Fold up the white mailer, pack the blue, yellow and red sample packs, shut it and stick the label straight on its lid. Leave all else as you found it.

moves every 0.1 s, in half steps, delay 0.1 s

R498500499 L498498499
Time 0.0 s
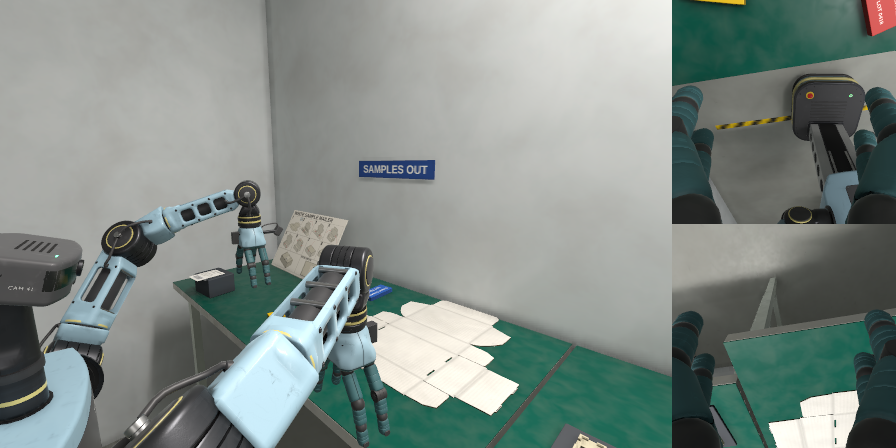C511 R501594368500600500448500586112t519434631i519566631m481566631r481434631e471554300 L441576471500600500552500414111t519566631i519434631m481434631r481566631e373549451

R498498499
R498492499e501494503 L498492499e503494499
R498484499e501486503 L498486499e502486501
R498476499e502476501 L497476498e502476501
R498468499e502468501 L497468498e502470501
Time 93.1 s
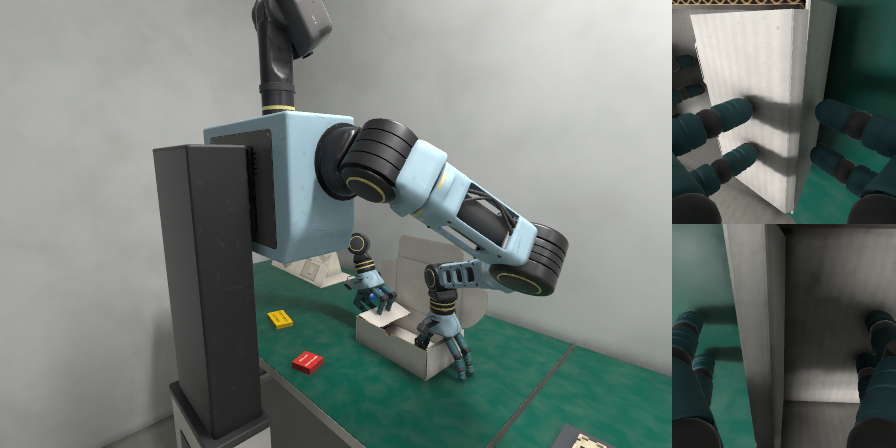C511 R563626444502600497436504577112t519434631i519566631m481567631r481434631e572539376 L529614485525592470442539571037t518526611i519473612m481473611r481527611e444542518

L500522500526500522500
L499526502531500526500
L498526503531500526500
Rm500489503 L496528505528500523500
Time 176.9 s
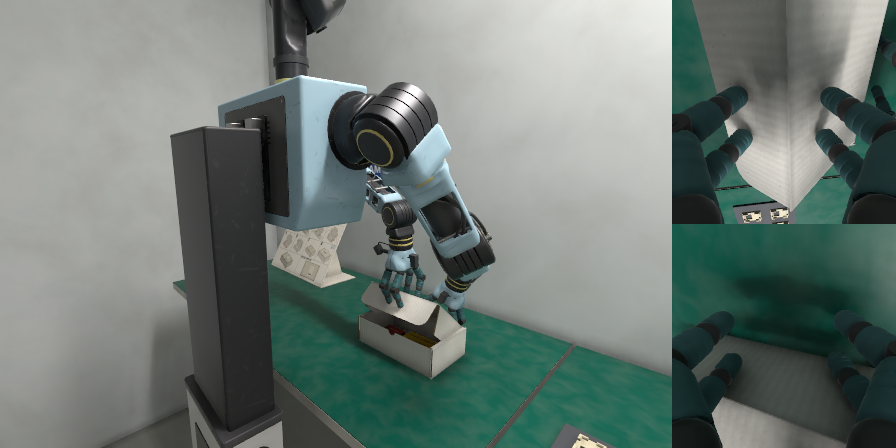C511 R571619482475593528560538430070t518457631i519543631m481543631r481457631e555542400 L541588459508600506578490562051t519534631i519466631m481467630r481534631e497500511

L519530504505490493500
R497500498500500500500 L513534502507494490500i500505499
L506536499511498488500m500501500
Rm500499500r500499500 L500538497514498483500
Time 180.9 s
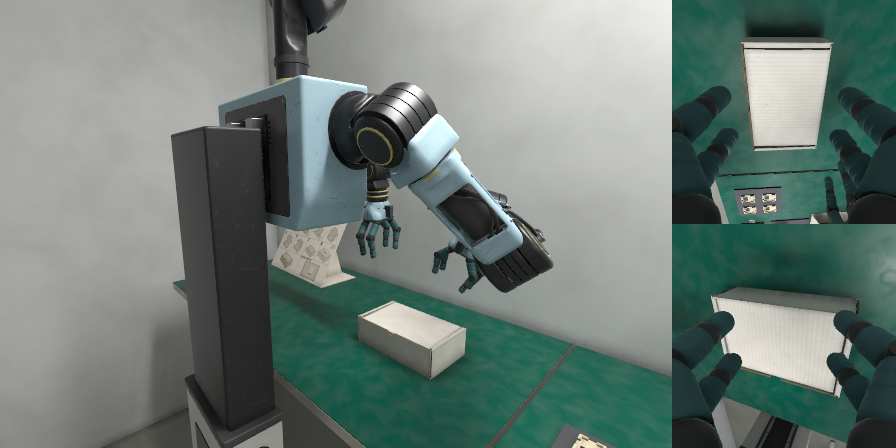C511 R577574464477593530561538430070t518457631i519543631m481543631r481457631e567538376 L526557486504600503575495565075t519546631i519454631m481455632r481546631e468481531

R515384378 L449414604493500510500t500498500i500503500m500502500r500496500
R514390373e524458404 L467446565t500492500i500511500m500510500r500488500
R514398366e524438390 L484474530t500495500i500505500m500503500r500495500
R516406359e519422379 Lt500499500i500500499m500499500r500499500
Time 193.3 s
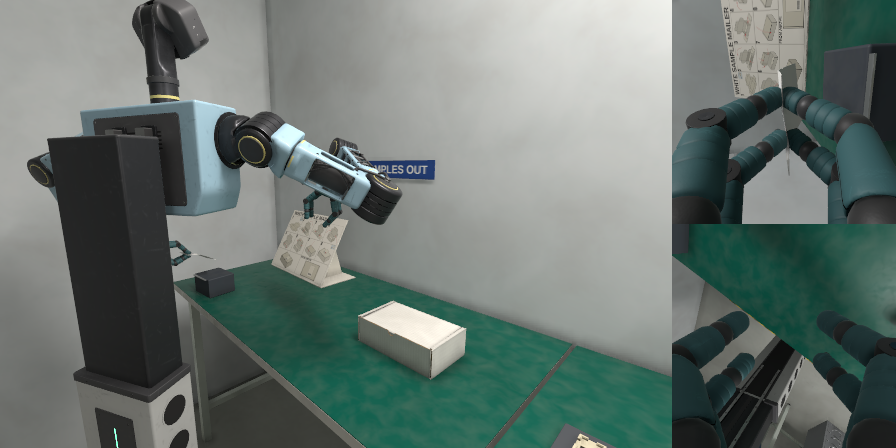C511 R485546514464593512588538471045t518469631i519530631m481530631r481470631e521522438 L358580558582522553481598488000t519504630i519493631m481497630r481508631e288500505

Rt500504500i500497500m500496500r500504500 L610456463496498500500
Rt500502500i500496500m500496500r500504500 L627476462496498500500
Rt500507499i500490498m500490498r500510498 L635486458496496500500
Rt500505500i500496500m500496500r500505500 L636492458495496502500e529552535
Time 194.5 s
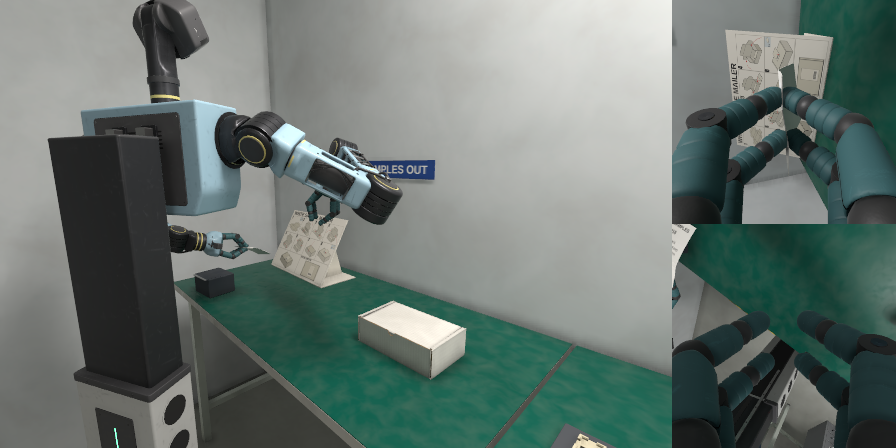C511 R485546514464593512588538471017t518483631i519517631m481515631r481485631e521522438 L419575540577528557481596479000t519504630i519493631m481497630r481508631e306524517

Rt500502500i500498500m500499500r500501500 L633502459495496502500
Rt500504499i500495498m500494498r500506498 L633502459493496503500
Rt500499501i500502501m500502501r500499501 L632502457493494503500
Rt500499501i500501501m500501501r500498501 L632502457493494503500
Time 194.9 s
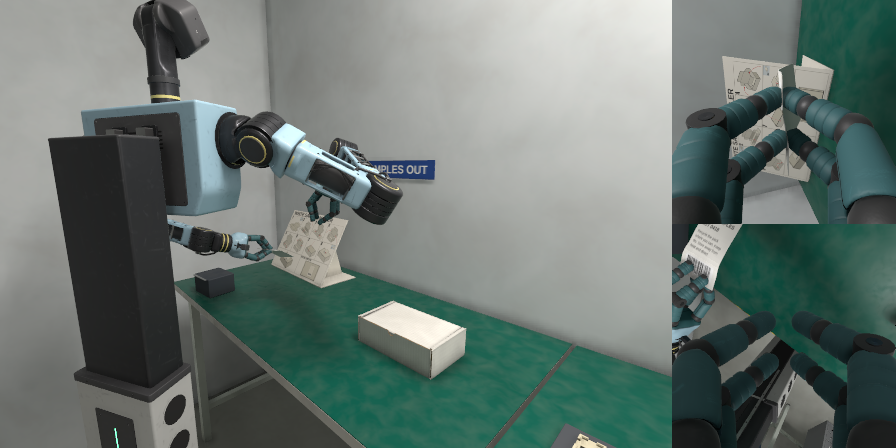C511 R485546514464593512588538471009t518487630i519513630m481512630r481489630e521522438 L441575533576531558480595475000t519504630i519493631m481497630r481508631e325536520

Rr500497501 L631502460495494502500
L625502462495496502500
L588502472
hold
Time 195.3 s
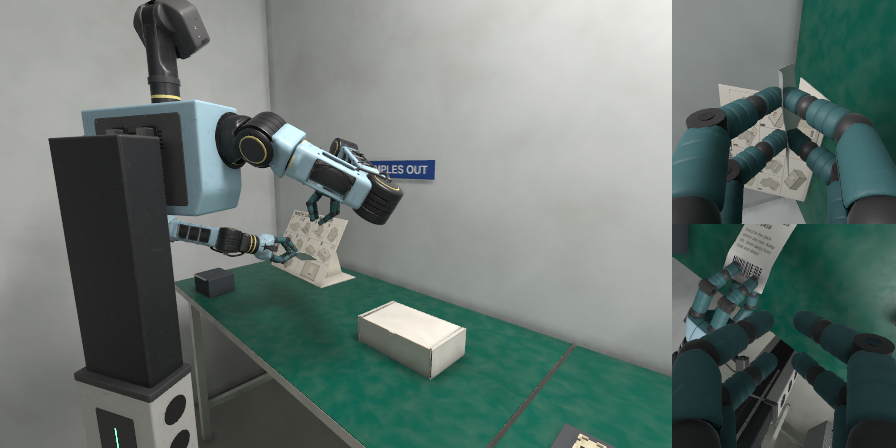C511 R485546514464593512588538471013t518485632i519514631m481514631r481486631e521522438 L462576527573534559480594472000t519504630i519493631m481497630r481508631e347545518

L513500494
Lm500511495r500478488
hold
hold
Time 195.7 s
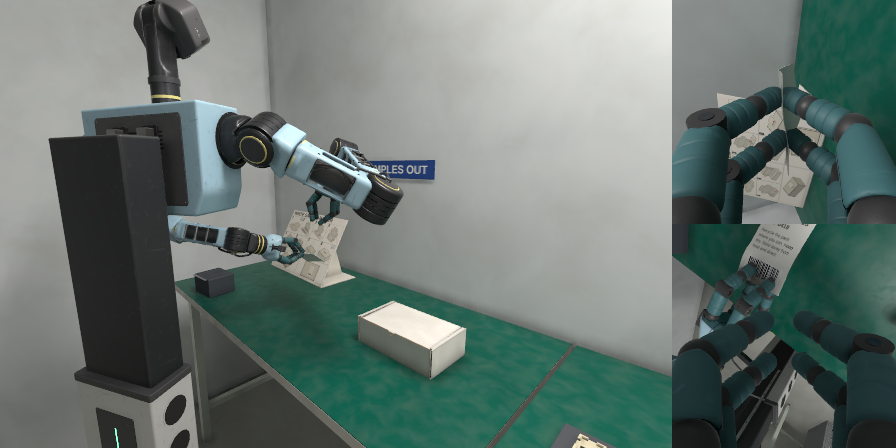C511 R485546514464593512588538471013t518485632i519514631m481514631r481486631e521522438 L466576525573535559479593471000t519504630i519493631m481497630r481508631e353546516

hold
hold
L494500501
hold
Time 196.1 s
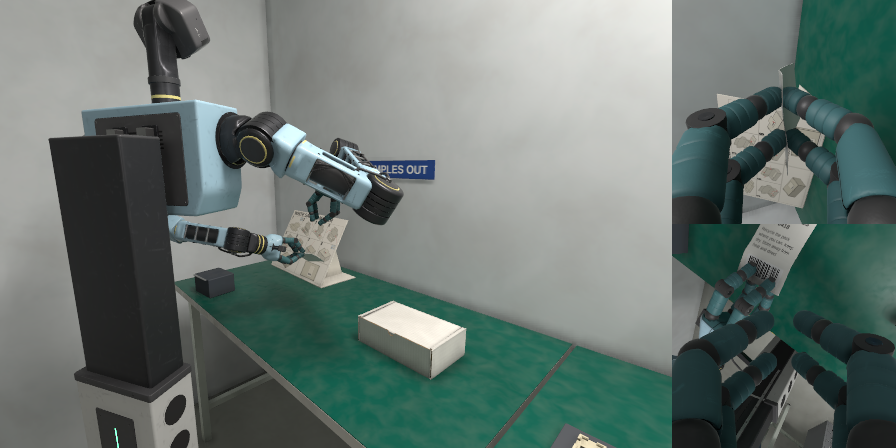C511 R486546514464593512588538471013t518485632i519514631m481514631r481486631e521522438 L466576525573535559479593471000t519504630i519493631m481496630r481507631e353546516

hold
hold
hold
hold
B498495497
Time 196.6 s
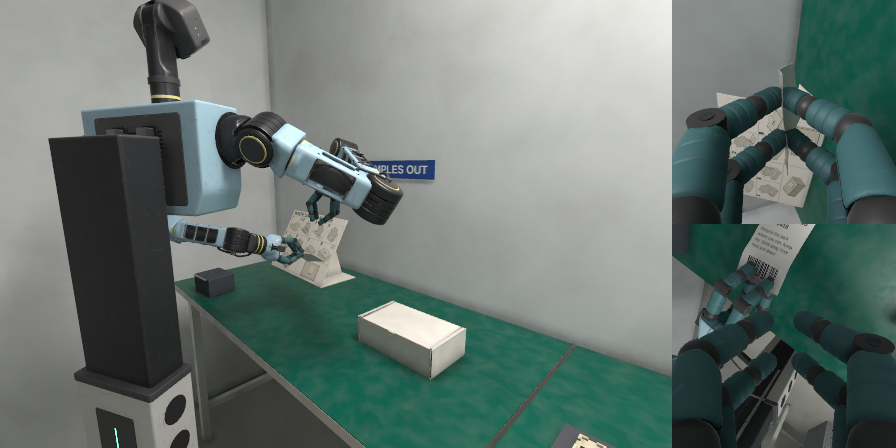C511 R485546514464593512588538471013t518485632i519514631m481514631r481486631e521522438 L465576526573535559479593471000t519504630i519493631m481496630r481507631e353546516

L497498499 B495486492
B491474486
B488464481
B484456476
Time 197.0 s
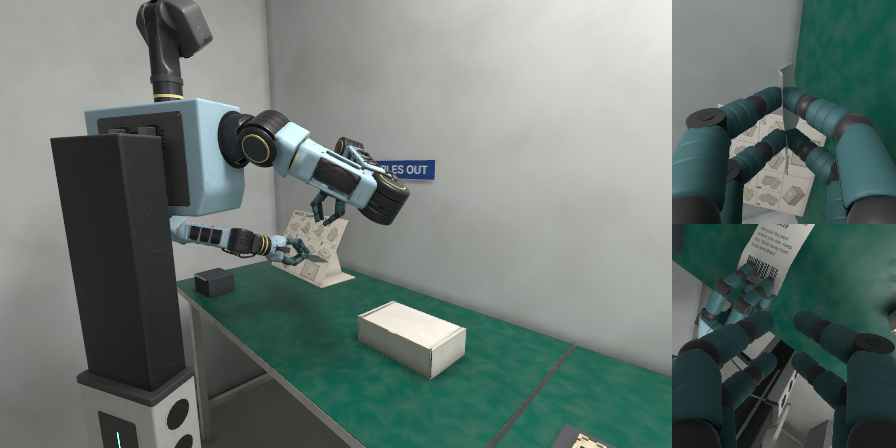C511 R494545506465593513587537468013t518485632i519514631m481514631r481486631e528522427 L475576518575534556479593471000t519504630i519493631m481496630r481507631e363546511

B482449472
B480444470
Lt500489495i500519490r500478487 B479441468
B478441467
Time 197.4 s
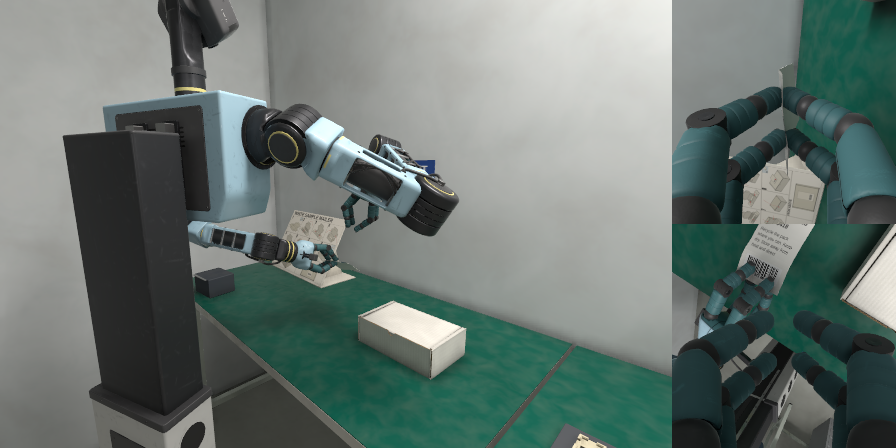C511 R518546481466593516584538461013t518485632i519514631m481514631r481486631e544522401 L500576495580535550476593473000t519504630i519493631m481496630r481507631e387546498

B478442468
B479445470
B482450472
B485457476
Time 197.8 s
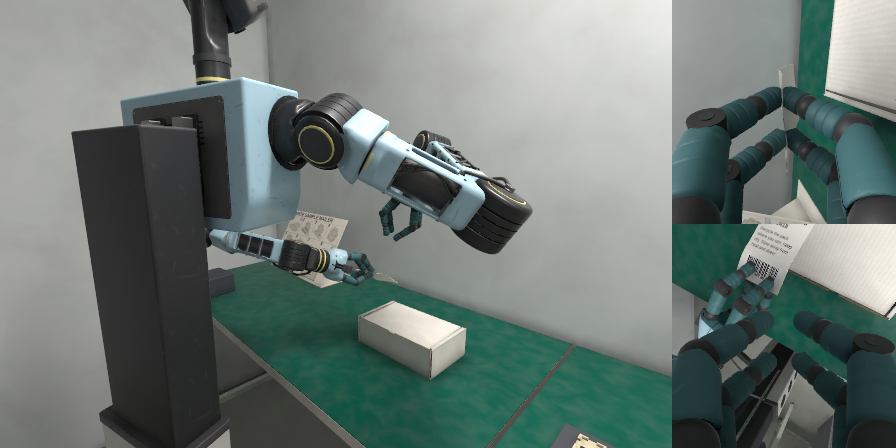C511 R540546454467592519580538454013t518485632i519514631m481514631r481486631e558522373 L523576469584535543474593476000t519504631i519493631m481496630r481507631e410546483

B488465481
B491475486
B495486492
hold
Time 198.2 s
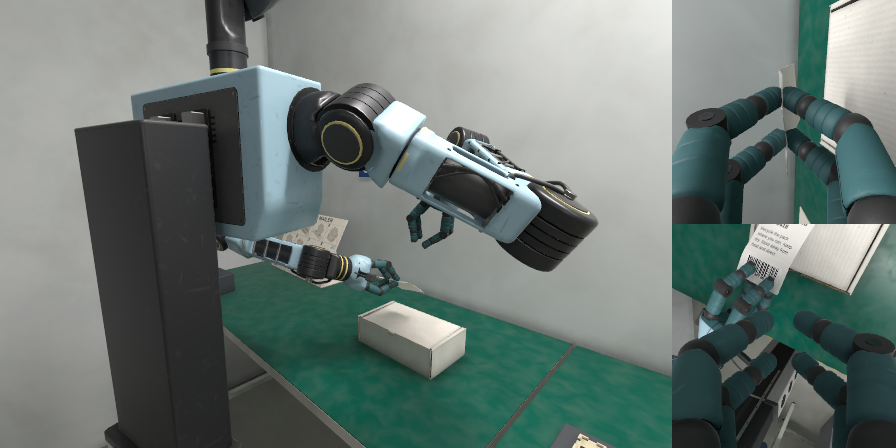C511 R550546440468592521578538451013t518485632i519514631m481514631r481486631e564522359 L533576456585535539473593477000t519504631i519493631m481496630r481507631e421546475

hold
hold
Li500519489m500511495r500478486
hold
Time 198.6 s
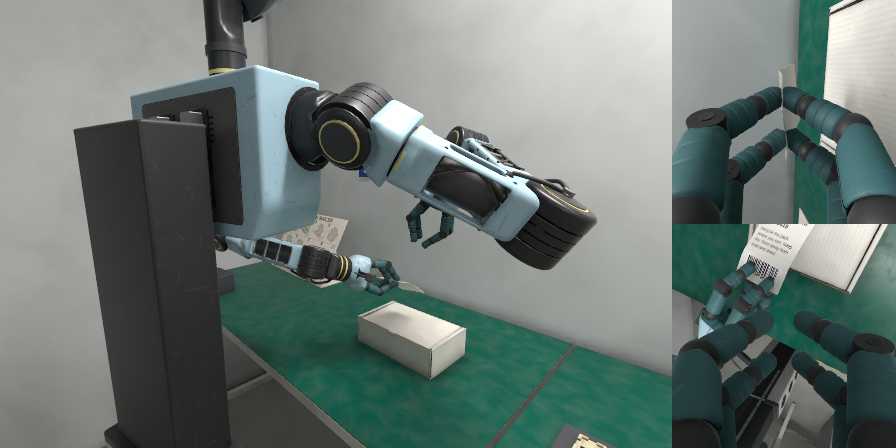C511 R548546441468593520578538450013t518485632i519514631m481514631r481486631e564522358 L532576457585535539473593477000t519504631i519493631m481496630r481507631e421546475

hold
hold
hold
hold
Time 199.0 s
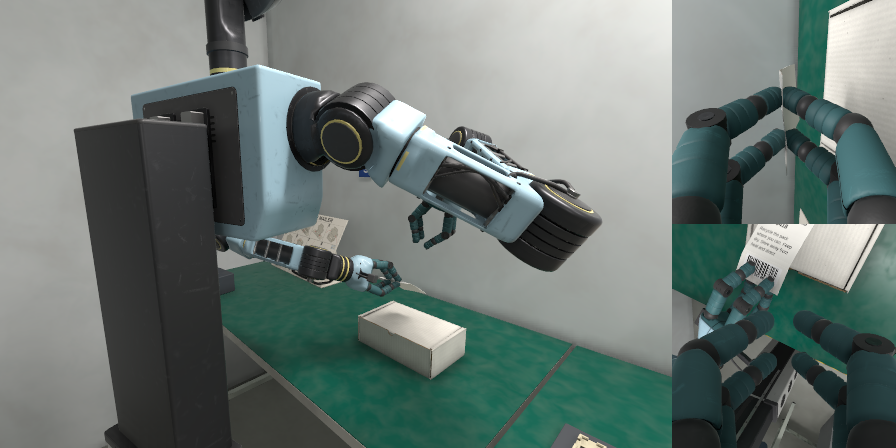C511 R549546440468593520578538450013t518485632i519514631m481514631r481486631e564522358 L533576456585535539473593477000t519504631i519493631m481496630r481507630e421546475

hold
R499500498502496499500
R500500497505488496500
R500500500507478492500
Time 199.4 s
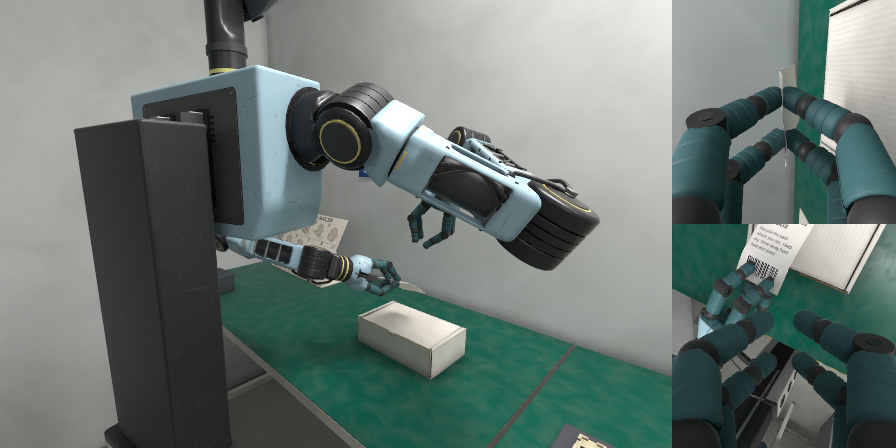C511 R549546441468593520579538451013t518485632i519514631m481514631r481486631e564522358 L533576456585535539473593477000t519504631i519493631m481496630r481507630e421546475

R500500500510468490500
R501502502513458487500
R504504502516446485500e505490503
R505504503518436481500
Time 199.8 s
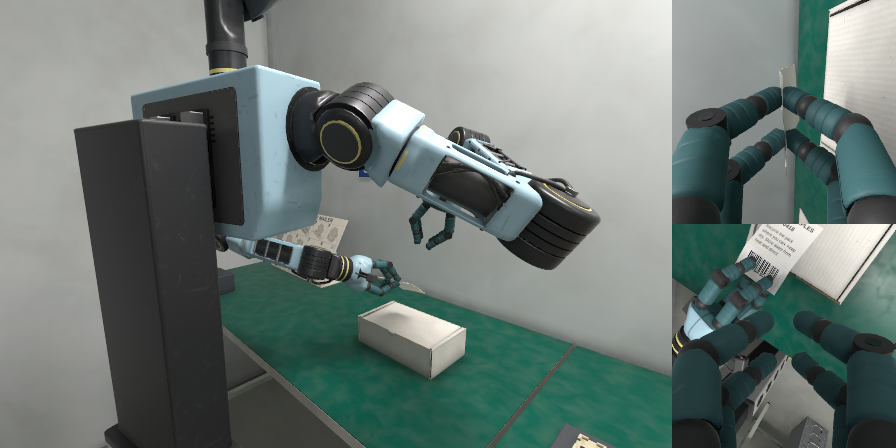C511 R550546441470593520588535469013t518485632i519514631m481514631r481486631e565522358 L533576456585535539473593477000t519504631i519493631m481496630r481507630e421546475

R507504502520424477500e509484505
R510506503522414476500
R511506501523406474500e510482503
R514506502525398473500e510480503
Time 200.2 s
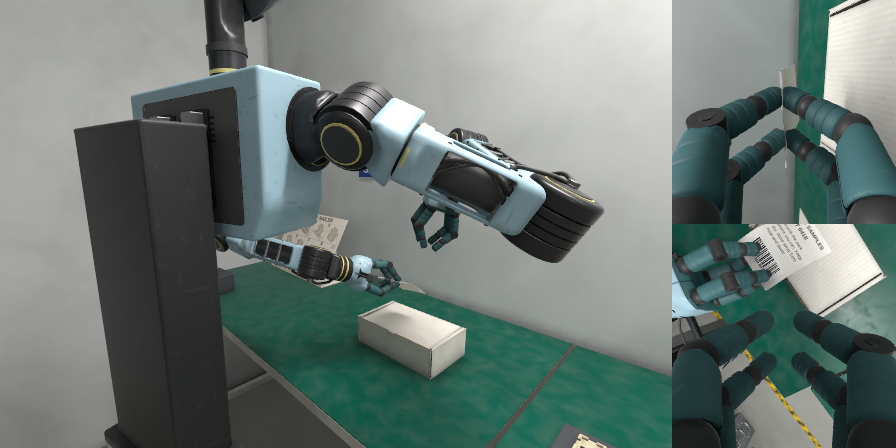C511 R552547441473595518596524513013t518485632i519514631m481514631r481486631e566520359 L533576456585535539473593477000t519504631i519493631m481496630r481507630e421546475

R514506502525390470500e510478503
R517508502524382469500e510480503
R518508501524376469500e508480504
R522508498521372468500e510478503
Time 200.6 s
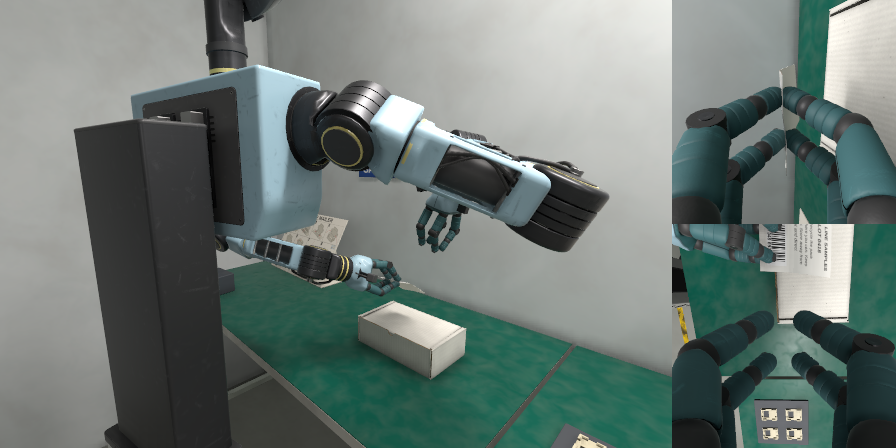C511 R555549442479596516572504569013t518485632i519514631m481514631r481486631e567516359 L533576456585535539473593477000t519504631i519493631m481496630r481507630e421546475

R523508497521368468500e508478501
R526508497518366468500e508480501
R526508497517364469500e507480502
R528508496512362470500e507482502
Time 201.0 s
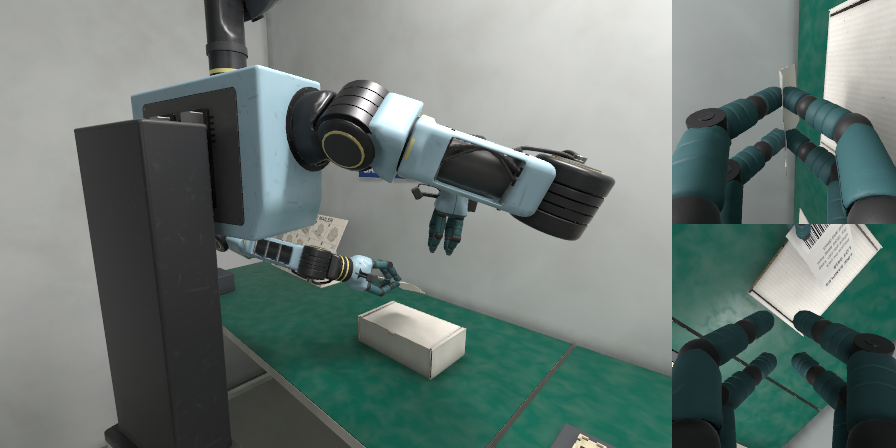C511 R559550441486598514506487599013t518485632i519514631m481514631r481486631e569513359 L533576456585535539473593477000t519504631i519493631m481496630r481507630e421546475

R526508495511364471500e507478502
R528506493508366471500e507478499
R529506492506368472500e506480498
R528506491503372475500e505484496
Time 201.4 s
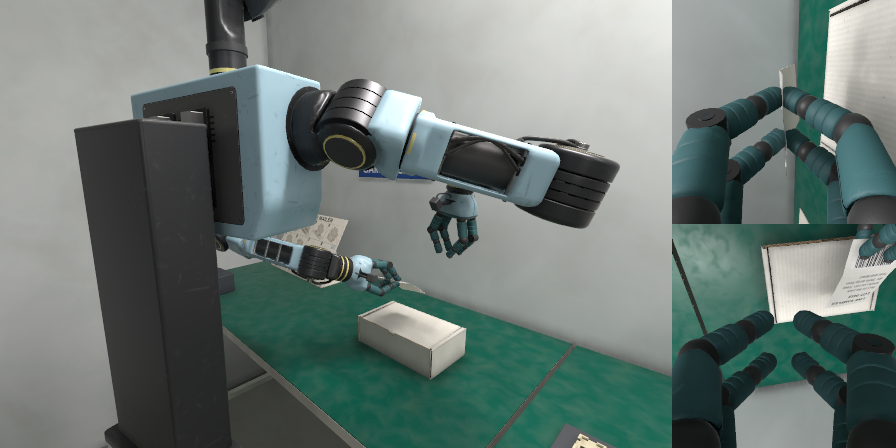C511 R564552440492599511434487574013t518485632i519514631m481514631r481486631e570509359 L533576456585535539473593477000t519504631i519493631m481496630r481507630e421546475

R528506491502378476500e504482499
R528504491498384478500e505482496
R525504490497392480500e504482499
R523504490496398482500
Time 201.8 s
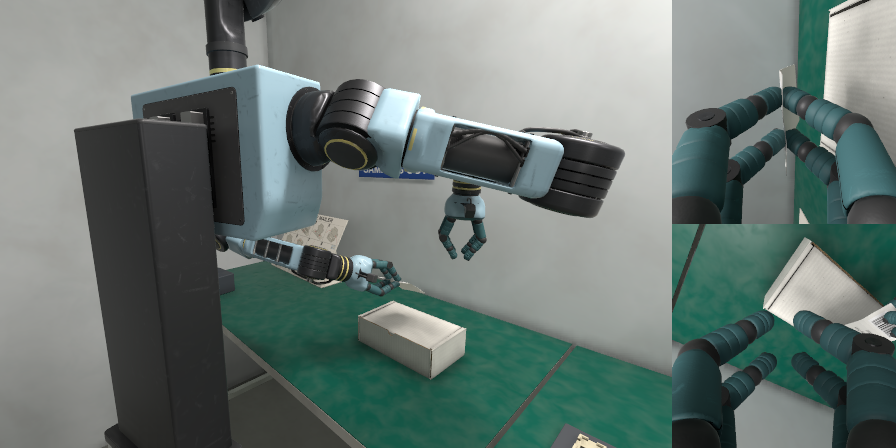C511 R570553439499600509401498515013t518485632i519514631m481514631r481486631e571506358 L533576456585535539473593477000t519504631i519493631m481496630r481507630e421546475

R521504491496408485500
R518502491496418485500
R517502492496428488500
R515500493496438488500e502490499
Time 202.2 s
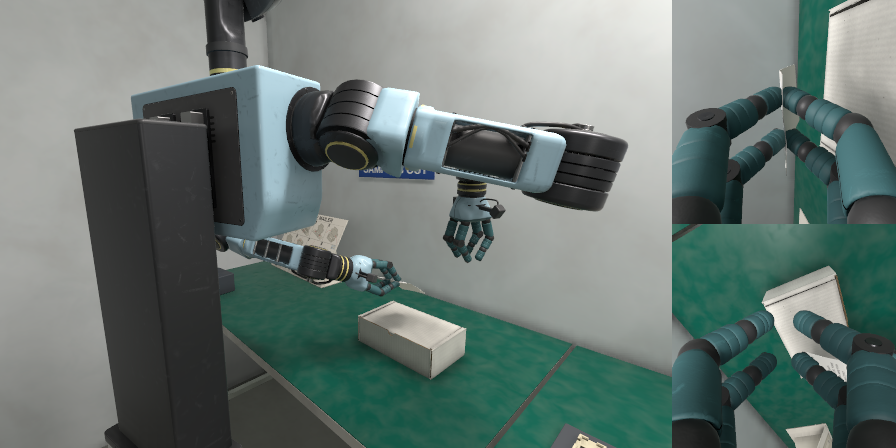C511 R574554437503600507407506464013t518485632i519514631m481514631r481486631e571504357 L533576456585535539473593477000t519504631i519493631m481496630r481507630e421546475

R511500494495450491500e503486500
R508500494495462494500e502492499
R505500496498474497500e501494502
R500498497499486498500
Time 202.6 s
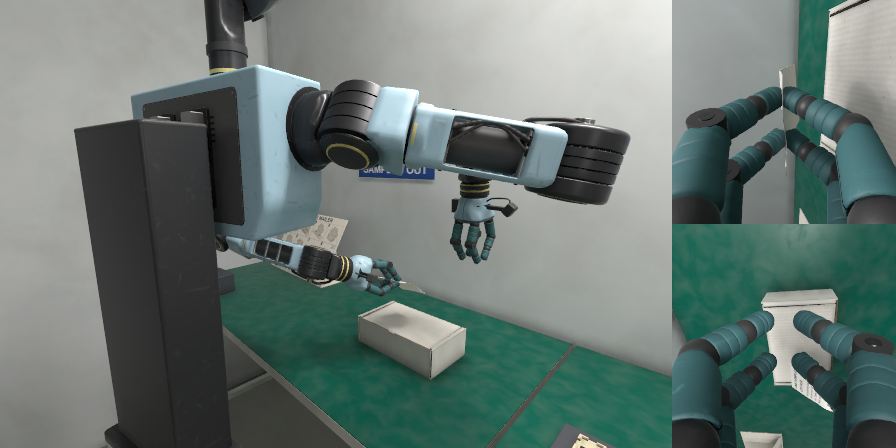C511 R576554436506600505422508438013t518485632i519514631m481514631r481486631e571503357 L533576456585535539473593477000t519504631i519493631m481496630r481507630e421546475

R499498498
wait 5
R494498499
hold
hold
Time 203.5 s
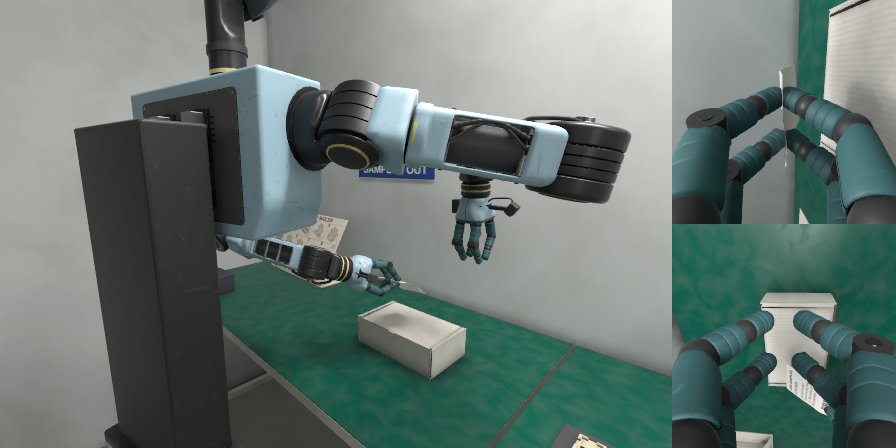C511 R576554436506600506424508436013t518485632i519514631m481514631r481486631e571502357 L533576456585535539473593477000t519504631i519493631m481496630r481507630e421546475

hold
R485524527500498500500 L512526506500496500500
R475548555 L525552513501492502500
R465570578 L536574517501490502500
R462576588500498497500 L537578522502490503500
